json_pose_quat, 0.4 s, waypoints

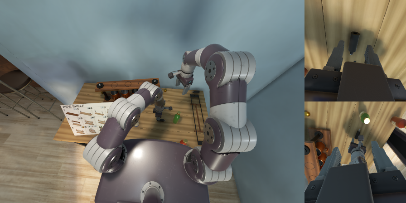R 487 -135 414, 0 -1 -100, -88 -48 0, 69. L 432 -8 89, 0 0 -100, 100 -5 0, 48. Base. Camera 13 6 970, 54 5 -84, 9 -100 0
{"right": {"position": [0.487, -0.135, 0.414], "rotation": [0.004, 0.860, -0.511, 0.002], "gripper": 0.069}, "left": {"position": [0.432, -0.008, 0.089], "rotation": [0.002, 0.724, 0.690, 0.001], "gripper": 0.048}, "base": [0.000, 0.000, 0.000]}

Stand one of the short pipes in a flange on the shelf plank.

{"right": {"rotation": [0.005, 0.860, -0.511, 0.001]}, "left": {"position": [0.432, -0.009, 0.014], "rotation": [0.001, 0.723, 0.690, 0.000]}}
